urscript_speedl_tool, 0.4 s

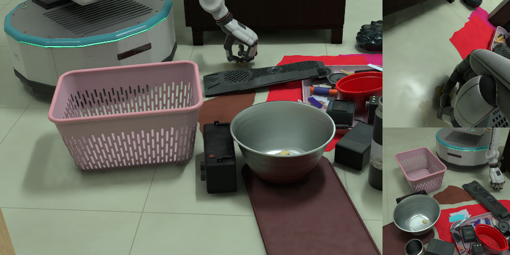R 119 990 2025, -14 99 1, 99 14 0, 0, tips 24 54 154, 27 72 156, 9 63 94, -14 59 84, -31 58 76. Camera 999, -4 53 85, 100 7 0

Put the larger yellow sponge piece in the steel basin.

speedl(in_tool([-0.006, -0.078, 0.012, 0.00, 0.00, 0.00]), a=5)
rq_move(255)
set_thumb([0.000, 0.000, 0.000])
set_index([0.000, 0.000, 0.000])
set_middle([0.000, 0.000, 0.000])
set_ring([0.000, 0.000, 0.000])
set_little([0.000, 0.000, 0.000])
